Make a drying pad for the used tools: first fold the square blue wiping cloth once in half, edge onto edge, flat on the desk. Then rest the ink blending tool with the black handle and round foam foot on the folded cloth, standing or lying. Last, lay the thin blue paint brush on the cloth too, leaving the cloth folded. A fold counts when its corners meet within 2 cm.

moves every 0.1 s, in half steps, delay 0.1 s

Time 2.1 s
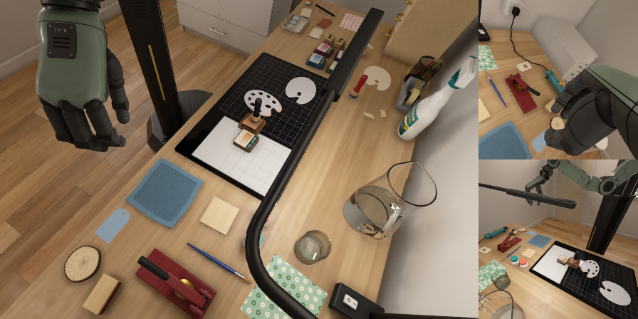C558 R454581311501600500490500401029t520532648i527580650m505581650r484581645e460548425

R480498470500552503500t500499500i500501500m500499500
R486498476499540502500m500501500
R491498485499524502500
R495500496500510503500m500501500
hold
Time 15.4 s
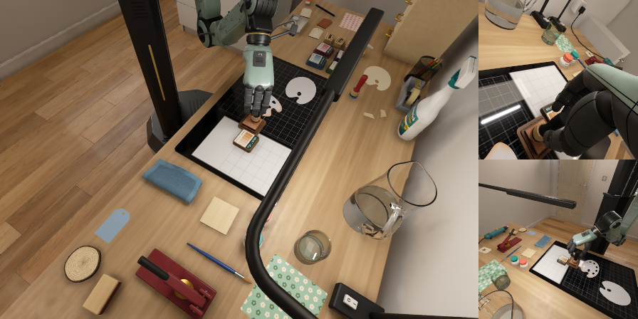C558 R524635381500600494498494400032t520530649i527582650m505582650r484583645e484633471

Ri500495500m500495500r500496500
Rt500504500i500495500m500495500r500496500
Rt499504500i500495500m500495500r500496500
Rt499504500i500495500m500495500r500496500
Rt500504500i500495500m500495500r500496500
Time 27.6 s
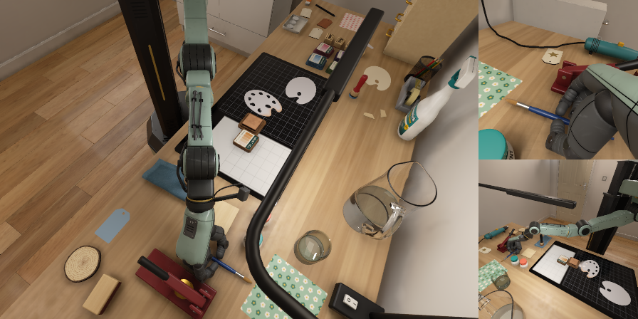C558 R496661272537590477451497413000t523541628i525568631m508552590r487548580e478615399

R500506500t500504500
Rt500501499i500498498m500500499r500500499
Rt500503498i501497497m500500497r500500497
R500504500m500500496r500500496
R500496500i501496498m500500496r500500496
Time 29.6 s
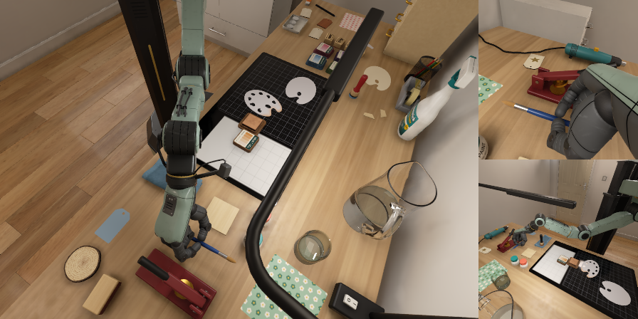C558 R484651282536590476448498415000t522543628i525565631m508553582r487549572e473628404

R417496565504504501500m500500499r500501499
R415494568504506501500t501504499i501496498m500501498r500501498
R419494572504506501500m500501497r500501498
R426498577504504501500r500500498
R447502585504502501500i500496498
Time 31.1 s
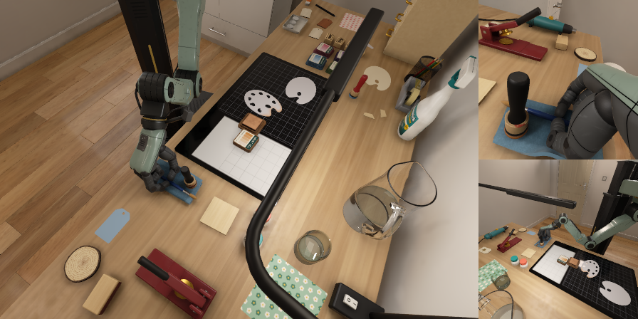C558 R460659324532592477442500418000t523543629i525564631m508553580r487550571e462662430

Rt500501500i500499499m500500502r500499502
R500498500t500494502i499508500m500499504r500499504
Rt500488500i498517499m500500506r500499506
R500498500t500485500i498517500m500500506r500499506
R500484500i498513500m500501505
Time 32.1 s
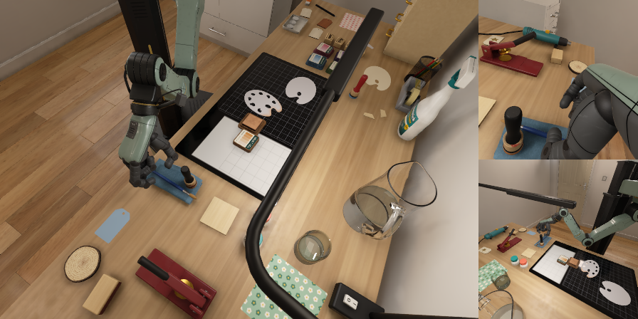C558 R457642323532592476442499419023t522527629i522586631m508552590r487548580e460656423

R473416492
R479438494
R488464496
R496486499
hold
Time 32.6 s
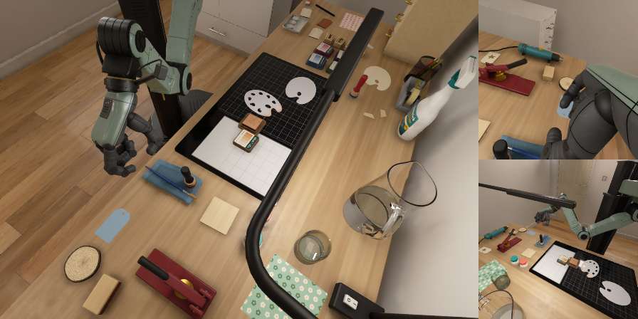C558 R451625321532592477442500418023t522527629i522586631m508552590r487548580e455643413

hold
R500500500
hold
hold
hold
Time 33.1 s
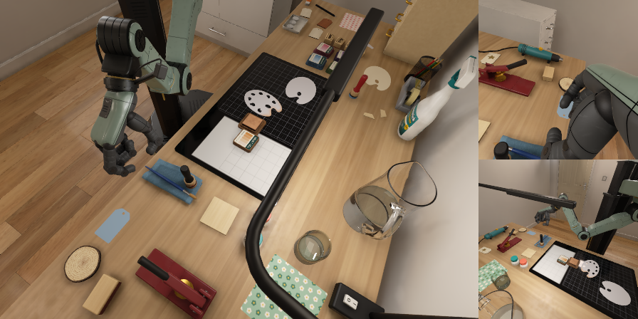C558 R451625321532592477442500418023t522527629i522586631m508552590r487548580e455643413

hold
hold
hold
hold
hold
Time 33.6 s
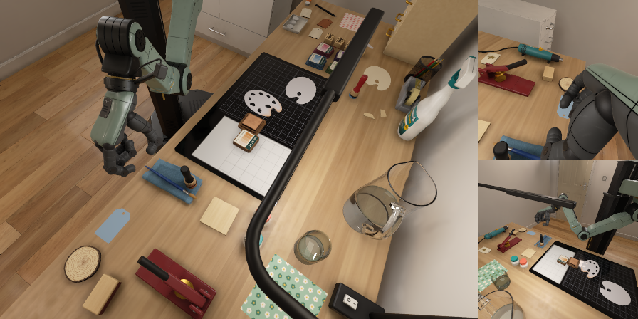C558 R451625321532592477442500418023t522527629i522586631m508552590r487548580e455643413

hold
hold
hold
hold
hold
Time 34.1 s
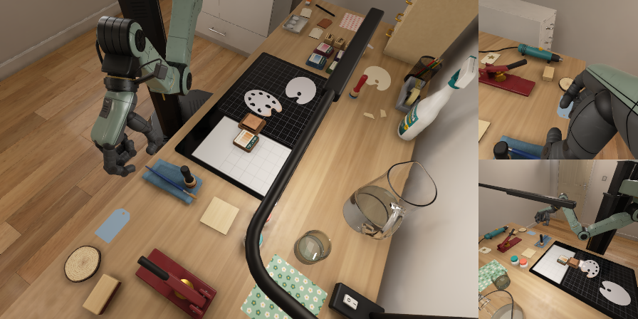C558 R451625321532592477442500418023t522527629i522586631m508552590r487548580e455643413

hold
hold
hold
hold
hold
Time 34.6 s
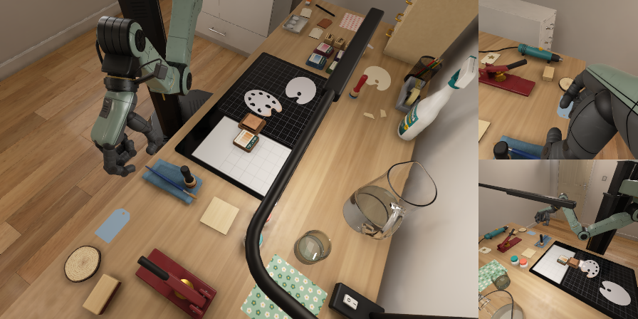C558 R451625321532592477442500418023t522527629i522586631m508552590r487548580e455643413

done
